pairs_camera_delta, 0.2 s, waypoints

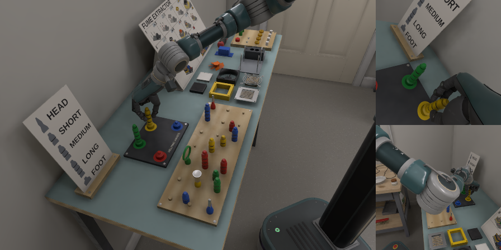R -131 -33 911, 6 71 70, -99 13 -5, 13, tips 14 32 124, 25 59 126, 5 61 125, -10 43 56, -22 42 51. Base. Camera 1487, -7 -72 -69

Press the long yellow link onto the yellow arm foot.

position x=-2 y=-29 z=-29 grip=+5 thumb thumb_x=+1 thumb_y=-3 thumb_z=+0 index index_x=+0 index_y=+4 index_z=+0 middle middle_x=+0 middle_y=+4 middle_z=+0 ring ring_x=+0 ring_y=-1 ring_z=+2 little little_x=+0 little_y=-1 little_z=+1 | base forward=+0 left=+0 turn_left=+0.0
